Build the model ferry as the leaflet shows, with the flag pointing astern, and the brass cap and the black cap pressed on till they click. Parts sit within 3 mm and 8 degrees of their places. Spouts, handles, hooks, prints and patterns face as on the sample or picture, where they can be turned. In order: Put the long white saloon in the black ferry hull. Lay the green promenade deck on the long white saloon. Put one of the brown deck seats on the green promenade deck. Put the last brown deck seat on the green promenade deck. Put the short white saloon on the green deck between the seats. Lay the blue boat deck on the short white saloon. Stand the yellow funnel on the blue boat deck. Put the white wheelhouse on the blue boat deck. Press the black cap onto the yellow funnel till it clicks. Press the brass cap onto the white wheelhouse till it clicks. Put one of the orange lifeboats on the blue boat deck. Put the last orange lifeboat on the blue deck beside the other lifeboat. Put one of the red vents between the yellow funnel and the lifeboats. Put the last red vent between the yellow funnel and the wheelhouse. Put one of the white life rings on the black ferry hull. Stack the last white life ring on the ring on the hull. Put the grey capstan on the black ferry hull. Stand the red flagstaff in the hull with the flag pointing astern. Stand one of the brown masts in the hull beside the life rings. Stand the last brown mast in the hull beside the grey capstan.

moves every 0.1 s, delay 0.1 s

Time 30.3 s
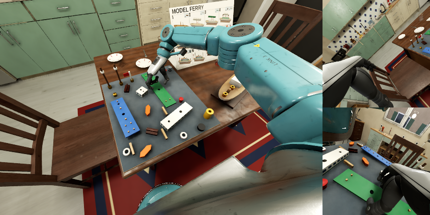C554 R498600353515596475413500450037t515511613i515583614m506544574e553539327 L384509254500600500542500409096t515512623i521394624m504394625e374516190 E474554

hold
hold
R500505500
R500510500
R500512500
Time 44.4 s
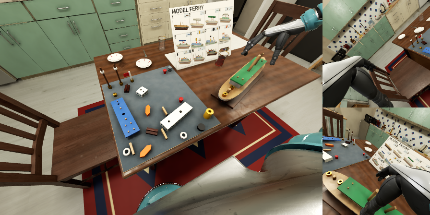C554 R603566361482597481431501572096t515489624i522603625m506597626e623535286 L384509254500600500542500409096t515512623i521394624m504394625e374516190 E474554

hold
Rm500504500
Rt500499500
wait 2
R488503493501493501500t500506502i500498501m500498500
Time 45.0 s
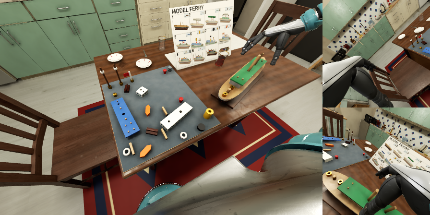C554 R603566361482597481431501572096t515487623i524604625m506606625e623535286 L384509254500600500542500409096t515512623i521394624m504394625e374516190 E474554

R475506485502486501500t500512502i500493501m500493500
R467508480502482501500i500488500m500488500
R465508479503481501500t500512500i500489500m500488500
R465509479503481501500t500509499i500491499m500488500
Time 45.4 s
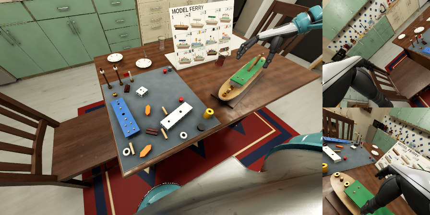C554 R593568355485597481418499558082t515499625i524594626m506597625e625536283 L384509254500600500542500409096t515512623i521394624m504394625e374516190 E474554

R464508478503481501500t500509499i500489500m500488500
R464508478502480501500t500511500i500488500m500488500
R464509478502480501500t500513500i500488500m500488500
R464509479502480502500t500512500i500489500m500488500
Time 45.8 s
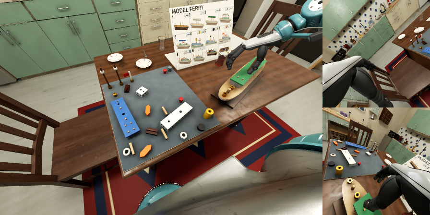C554 R580571347489598481407496536060t515509624i524583625m506585625e625536283 L384509254500600500542500409096t515512623i521394624m504394625e374516190 E474554

R464509479503480502500t500509500i500495500m500495500
R464508479503480501500t500502500i500496500m500495500
R465508479503481501500t500502500i500498500m500497500
R465509479502481501500i500497499m500497499
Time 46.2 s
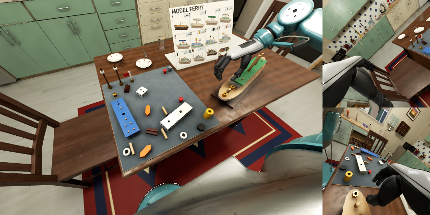C554 R565575338493598482400494507039t515520624i524574625m506575625e624536285 L384509254500600500542500409096t515512623i521394624m504394625e374516190 E474554

R464509478502480502500t500511498i499493499m500494498
R464509478502480502500t500502500i500499500m500499500
R464508478503481501500t500507499i500497500m500496500e488497520
R464508478503481501500t500496501i501503501m500502501e486494522
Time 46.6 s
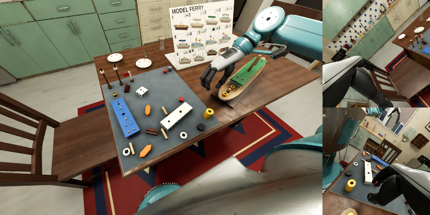C554 R550579329496599484403492479028t515526624i523568625m506569624e620535292 L384509254500600500542500409096t515512623i521394624m504394625e374516190 E474554

R464508479503480501500e482494523
R465509479503480501500i500503500e480494524
R465509478503481501500
R465508478503481502500
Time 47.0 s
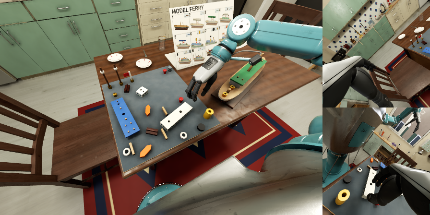C554 R533583320499599489414494449033t515523625i524571625m506571625e610533304 L384509254500600500542500409096t515512623i521394624m504394625e374516190 E474554

R464509478502480502500
R464509479502480501500
R465508479503481501500e464495525
R465508478503481501500e459495524
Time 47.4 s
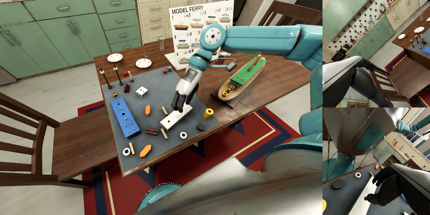C554 R518587311501600492432495426034t515522625i524572625m506571625e596532315 L384509254500600500542500409096t515512623i521394624m504394625e374517190 E474554

R465508478503481502500e456497522
R464509478503480502500
R465509479503481501500
R466508479503482501500
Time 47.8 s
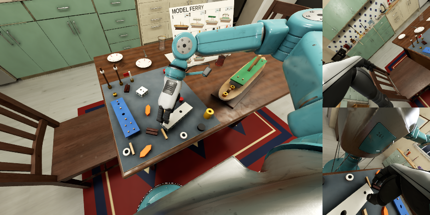C554 R503590302501600497456498410034t515522625i524572625m506571625e577531324 L384509254500600500542500409096t515512623i521394624m504394625e374516190 E474554

R470508481502483501500
R478510486501488501500e466503505
R486512492501493501500
R494508496501497501500
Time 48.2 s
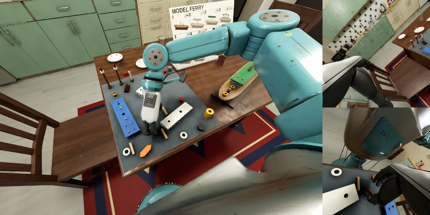C554 R493593296500600499474500403034t515522625i524572625m506571625e564532326 L384509254500600500542500409096t515512623i521394624m504394625e375516190 E474554

hold
hold
hold
hold
R500506501
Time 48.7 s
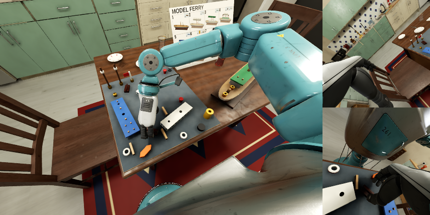C554 R491595295500600500477500403034t515522625i524572625m506571625e562533327 L384509254500600500542500409096t515512623i521394624m504394625e374516190 E474554

R500512501
R500514501500499500500
R500512500t500504500i500498500m500498500
R500511499t500506500i500496500m500495500
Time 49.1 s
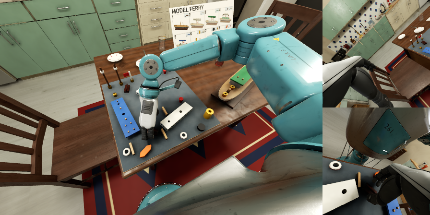C554 R491600295500600500478500403034t515522625i524572625m506571625e562535327 L384509254500600500542500409096t515512623i521394624m504394625e374516190 E474554

R500510500t500506500
R500506500t500505500i500496500m500495500
Rt500505500i500496500m500495500
R500500500i500496500m500495500
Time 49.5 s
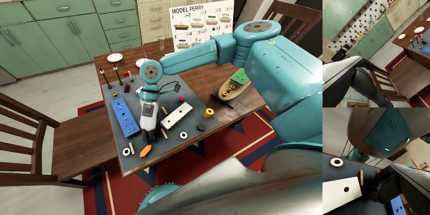C554 R491603295500600500478500402022t516529625i524567625m506565625e561537327 L384509254500600500542500409096t515512623i521394624m504394625e374516190 E474554

Rt500499500i500496500m500501500
Rt500506498i500499500m500498499
Rt501513496i499497499m500495498
Rt501518494i499495498m500492497
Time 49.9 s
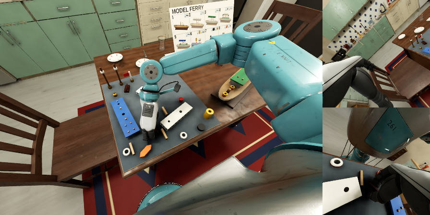C554 R491603295500600500478500402020t516530624i524566626m506565625e561537327 L384509254500600500542500409096t515512623i521394624m504394625e374516190 E474554

Rt501516495i499493498
Rm500492497
Rt501514496i499492498
hold
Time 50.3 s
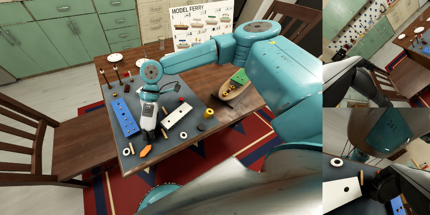C554 R491603295500600500478500402019t516531624i524566625m507565625e561537327 L384509254500600500542500409096t515512623i521394624m504394625e374516190 E474554

R501492500
R503479502500501500500e506486500
R512470507500503500500e518481498
R527468515500505500500e535483495
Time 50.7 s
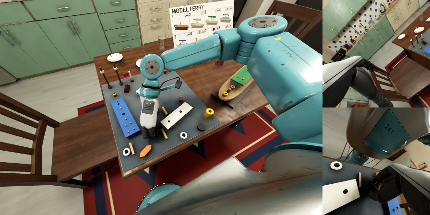C554 R492597296499600501477500403019t516531624i524565625m507565625e562535327 L384509253500600500542500409096t515512623i521394624m504394625e374516190 E474554

R537470521499507500500e545488491
R541472523499508500500e549490487
R542474523500508499500e546492484
R544477523500508499500e545494481
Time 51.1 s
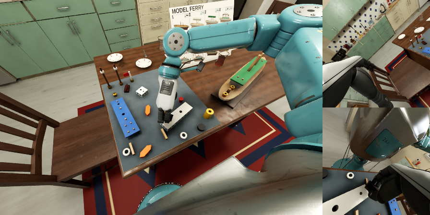C554 R507585304499600500467500406019t516531624i524565625m507565625e579529323 L384509254500600500542500409096t515512623i521394624m504394625e374516190 E474554

R545480525499508499500e543497479
R545484526499508500500e539500478
R546488526500507499500e534502478
R547492526500507499500
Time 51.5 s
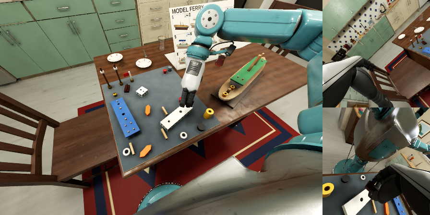C554 R526577314499600499456499410019t516531624i524565625m507565625e598528314 L384509254500600500542500409096t515512623i521394624m504394625e374516190 E474554

R548495527500508499500
R548499528500508499500
R548500528500508499500
R547500527500508499500
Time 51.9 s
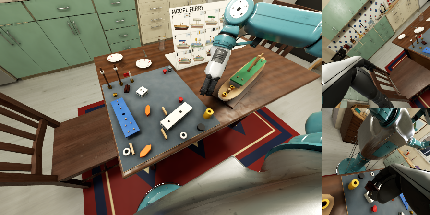C554 R549576326499600499445499416019t516531624i524565625m507565625e611531303 L384509254500600500542500409096t515512623i521394624m504394625e374517190 E474554

R547500527500508499500
R548501527500508499500
R548501527500508499500
R547501527500508499500
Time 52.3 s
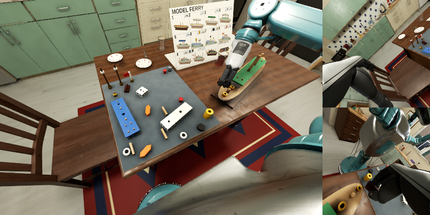C554 R569576337499600498436498423019t516531624i524565625m507565625e615533298 L384509254500600500542500409096t515512623i521394624m504394625e374517190 E474554

R545500526500507499500
R541500524500506499500
R532502519501505499500
R523505514501504499500e497496505
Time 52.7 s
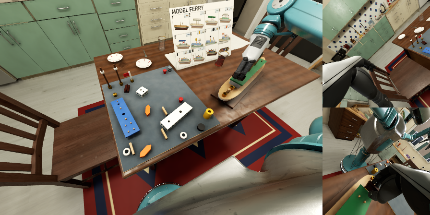C554 R585576345499600498429498429019t516531624i524565625m507565625e615533299 L384509254500600500542500409096t515512623i521394624m504394625e374517190 E474554

R513505509
R505503505
hold
R500500500
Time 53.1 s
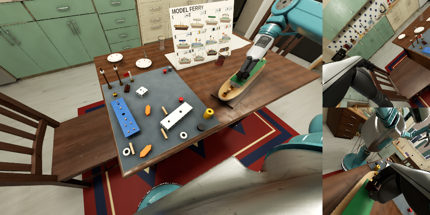C554 R590577348499600498428498431019t516531624i524565625m507565625e614532300 L384509254500600500542500409096t515512623i521394624m504394625e374516190 E474554

hold
hold
R499501501499501500500
R499503501498501500500
R499505500
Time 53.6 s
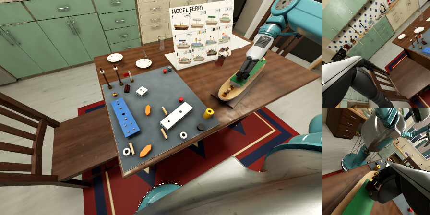C554 R589578349500600498427498432019t516531624i524565625m507565625e613532301 L384509254500600500542500409096t515512623i521394624m504394625e374516190 E474554

R499506500
R500507500
R500507500
R500505500
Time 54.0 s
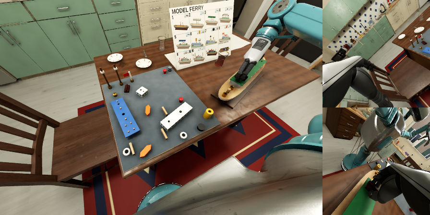C554 R589581349500600497427498432019t516531624i524565625m507565625e613533301 L384509254500600500542500409096t515512623i521394624m504394625e374516190 E474554

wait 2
Rt501507498i500496499m500496498
Rt501500500i500499500m500499500
Rt500499500i500501500m500501500
Rt500498500i500502500m500502500
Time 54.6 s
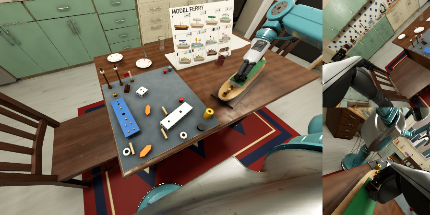C554 R589581349500600497427498432022t516529624i524567625m507566625e613533301 L384509254500600500542500409096t515512623i521394624m504394625e374516190 E474554

Rt500498500i500503500m500503500
Rt500497500i500503500m500503500
hold
Rt500497500i500499500m500501500
R500492500t500497500
R498478500
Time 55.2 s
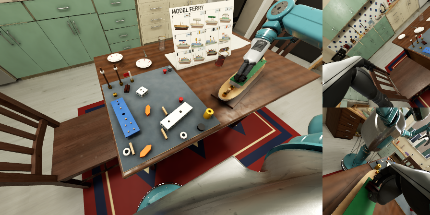C554 R589580348500600497427498432027t516527624i524568625m507569625e613533301 L384509254500600500542500409096t515512623i521394624m504394625e374516190 E474554

R485475500500502501500t500495500i500503500m500503500
R465487501500505500500
R449500502500508500500
R443507502500509500500
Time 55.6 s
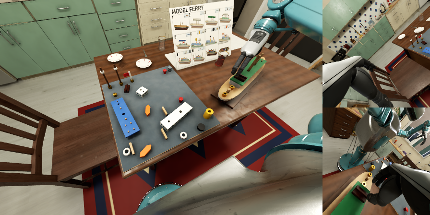C554 R577574349500600497423498436034t516522624i524571625m507572625e612531302 L384509254500600500542500409096t515512623i521394624m504394625e374516190 E474554

R443509502500509500500t499499501
R442509502501509500500e488497512
R442510502501509501500e486496513
R442509502501509501500e484497514
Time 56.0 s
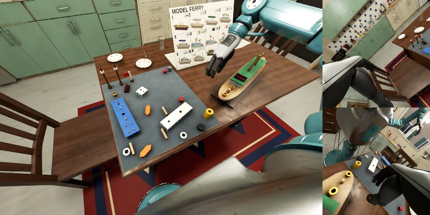C554 R553578350500600498416499447035t515521625i524571625m507572625e607531307 L384509254500600500542500409096t515512623i521394624m504394625e374516190 E474554

R443510502500510501500e480498517
R443509503500510501500
R443509503501509500500
R442509502501509500500
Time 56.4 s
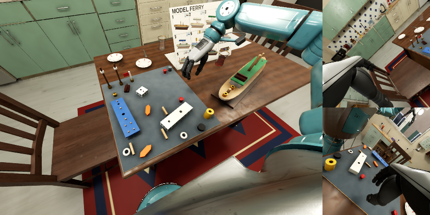C554 R533580351500600498410499457035t515521625i524571625m507572625e601530312 L384509253500600500542500409096t515512623i521394624m504394625e374516190 E474554

R442510502501509501500
R442510502501509501500e467497516
R442510502501509500500
R443509503501510500500
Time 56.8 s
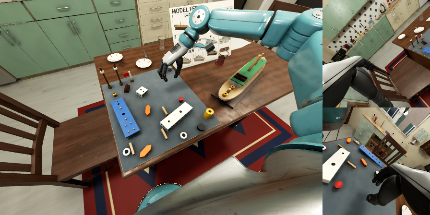C554 R505585352500600499405499470035t515521625i524571625m507572625e584529321 L384509254500600500542500409096t515512623i521394624m504394625e374516190 E474554

R443510503501510500500
R442509503501509501500e456499511
R442509502501509501500e452498509
R443509503501509500500e451500505
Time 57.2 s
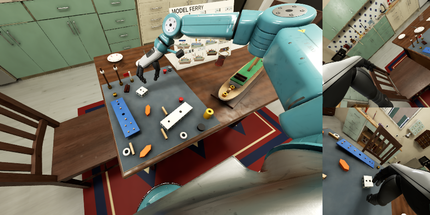C554 R482589353500600499401499483035t515521625i524571625m507572625e566529326 L384509254500600500542500409096t515512623i521394624m504394625e374516190 E474554

R445509503501509500500e451502502
R448510503501509500500e452504499
R457510503501507500500
R470512502501505500500
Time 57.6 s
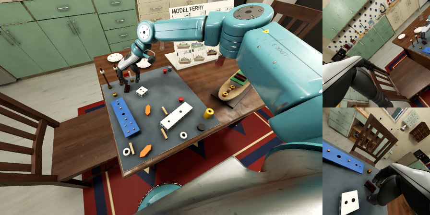C554 R461592355500600499400500494035t515521625i524571625m507572625e546531326 L384509254500600500542500409096t515512623i521394624m504394625e375516190 E474554

R484511501
hold
R499502500501500501500
R500500500
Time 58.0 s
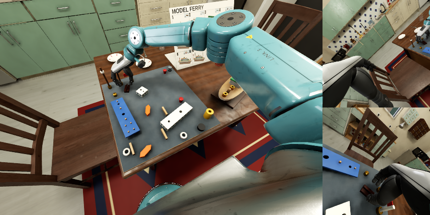C554 R457595355500600500400500497035t515521625i524571625m507572625e542533326 L384509254500600500542500409096t515512623i521394624m504394625e374516190 E474554

hold
hold
R500506500
R500512500500501500500
R500514500
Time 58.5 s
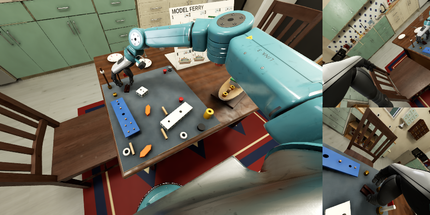C554 R457598355500600500400500497035t515521625i524571625m507572625e542534326 L384509254500600500542500409096t515512623i521394624m504394625e374516190 E474554

R500512500t500505500i500497500m500497500
R500511500t500507500i500495500m500495500
R500510501i500495500m500495500
R500506501t500506500i500495500m500494500
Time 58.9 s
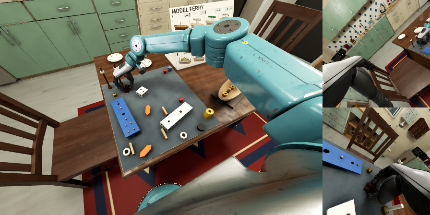C554 R457602355500600500400500498027t515526625i524568625m507569626e542536326 L384509254500600500542500409096t515512623i521394624m504394625e374516190 E474554

Rt500506500i500495500m500494500
Ri500495500m500494500
Rt500505498i500498499m499498499
Rt501511497i499496499m499496498
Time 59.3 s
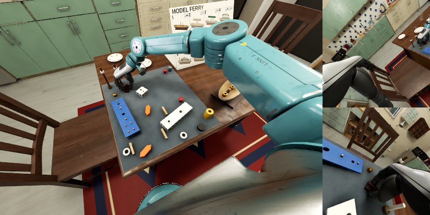C554 R457603355500600500400500498021t515528626i524564626m507564626e542537326 L384509254500600500542500409096t515512623i521394624m504394625e374516190 E474554

Rt502517495i499494498m499494497
Rt502517495i499493498m500493497
Rt502517495i499491498m500491497
hold
hold
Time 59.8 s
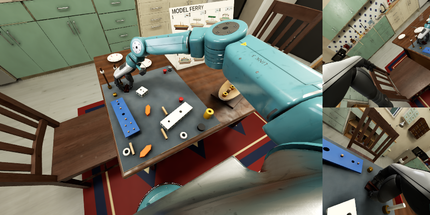C554 R457603355500600500400500498019t515530625i524564626m507564626e542537326 L384509254500600500542500409096t515512623i521394624m504394625e374516190 E474554

R507490499t501517495i498491497
R515479499e517482503
R527472498500499500500e528477504
R536472497500498500500e539478502
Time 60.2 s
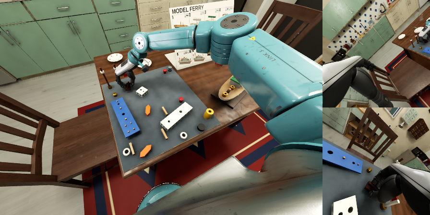C554 R461598355499600501400500497019t515530625i523564626m507564626e545534326 L384509254500600500542500409096t515512623i521394624m504394625e374516190 E474554

R541473497500498500500
R541473497499498500500
R538474497499498499500
R534477498500498499500
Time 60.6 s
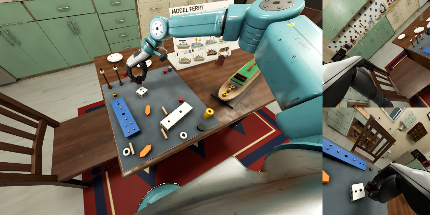C554 R479585353499600500400499494019t515530625i523564625m507564626e566525326 L384509254500600500542500409096t515512623i521394624m504394625e374516190 E474554

R527482499
R521486499499499500500
R512492499499499500500
Re502496499
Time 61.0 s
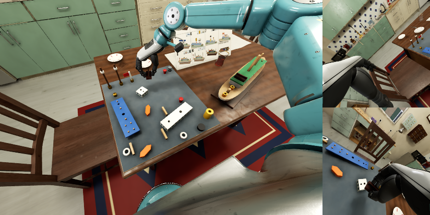C554 R488579352499600500400499493019t515530625i523564625m507564626e574523324 L384509254500600500542500409096t515512623i521394624m504394625e374516190 E474554

hold
hold
hold
B499499501
B497494503
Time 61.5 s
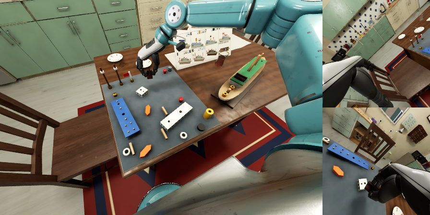C554 R488579352500600500400500493019t515530625i523564625m507564626e574522324 L384509254500600500542500409096t515512623i521394624m504394625e374516190 E474554

B494488506
B490481510
B487474514
B484468518
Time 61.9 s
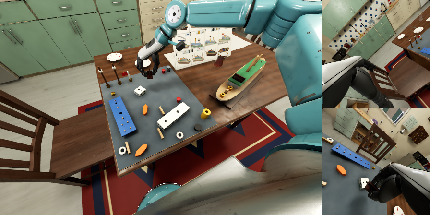C554 R488579352500600500400500493019t515530625i523564625m507564626e574522323 L384509254500600500542500409096t515512623i521394624m504394625e373516191 E474554

B482463521
B479458523
B477453525
B475448528
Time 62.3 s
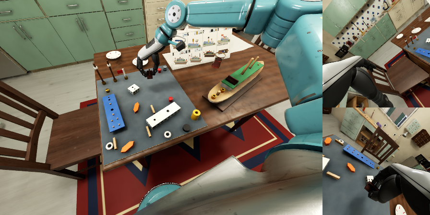C554 R488579352500600500400500493019t515530625i523564625m507564626e573522323 L384509254500600500542500409096t515512623i521394624m504394625e372516192 E474554

B474444530
B472442532
B471440533
B470437534
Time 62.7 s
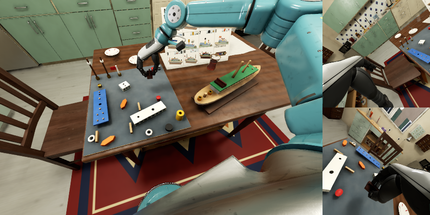C554 R488579352500600500400500492019t515530625i523564625m507564626e574522324 L384509254500600500542500409096t515512623i521394624m504394625e374516190 E474554

B469436535
B469436535
B470436535
B470437535
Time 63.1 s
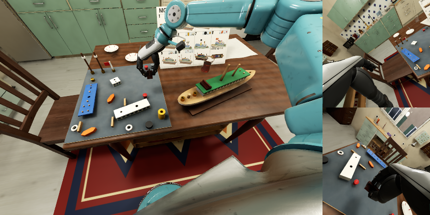C554 R488579353500600500400500492019t515530625i523564625m507564626e574522324 L384509254500600500542500409096t515512623i521394624m504394625e374516191 E474554

B471438534
B472441532
B473444530
B474447529
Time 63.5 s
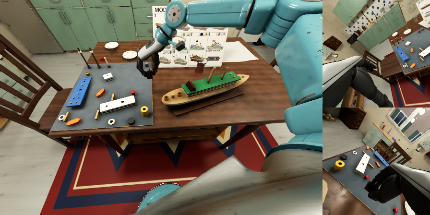C554 R488579352500600500400500492019t515530625i523564625m507564626e574522324 L384509254500600500542500409096t515512623i521394624m504394625e374516190 E474554

B476451527
B478456524
B481461521
B484467518
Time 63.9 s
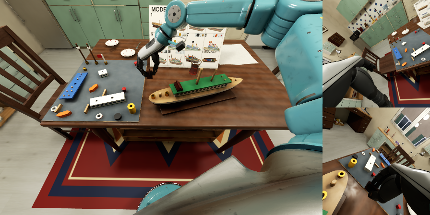C554 R488579352500600500400500492019t515530625i523564625m507564626e573522323 L384509254500600500542500409096t515512623i521394624m504394625e372516192 E474554

B487473515
B489479512
B492485509
B496491505
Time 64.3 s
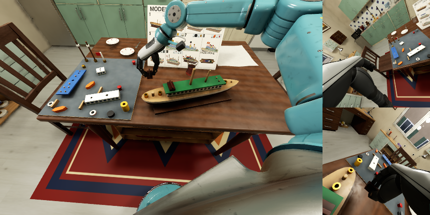C554 R488579352500600500400500492019t515530625i523564625m507564626e574522324 L384509254500600500542500409096t515512623i521394624m504394625e374516190 E474554

hold
hold
hold
hold
